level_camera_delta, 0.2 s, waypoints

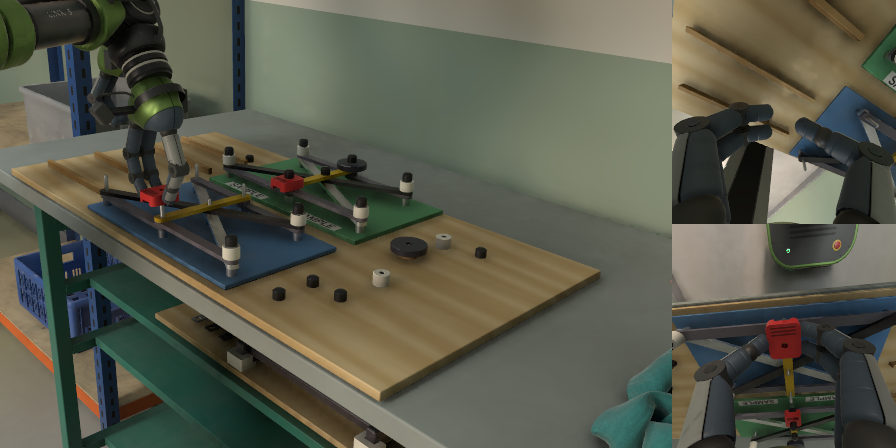R -228 338 956, -1 100 1, -69 -1 72, 31, tips 0 -24 145, 12 24 146, -12 24 146. L -337 322 1221, 1 100 0, 93 0 -37, 21, tips 0 20 129, 12 -19 131, -12 -19 131. Base. Camera 429, 1 37 93, 100 -4 0

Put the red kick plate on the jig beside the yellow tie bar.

R499506499501501499486t500515495i500489497m500488497 L500500499500500500499t500500500i500500500m500500500 B500500500
